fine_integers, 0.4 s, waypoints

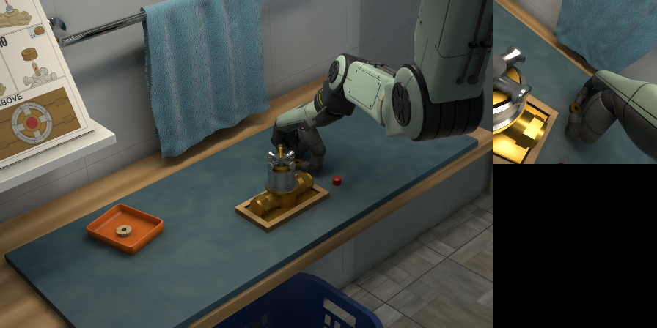R 479 -331 13, 0 0 -100, 94 -33 0, 10, tips 22 35 128, 24 76 130, 8 52 89, -13 48 79. Camera -98 792 814, 45 -72 -53, -87 -50 -6
47944,-33134,1320,25649,18107,-61,1009,2223,3484,12822,2364,7573,12970,798,5234,8909,-1337,4821,7927

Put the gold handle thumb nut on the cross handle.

47921,-33041,2388,25584,18230,-73,0,2291,4106,12616,2490,6794,12742,801,5164,8196,-1336,4824,7398
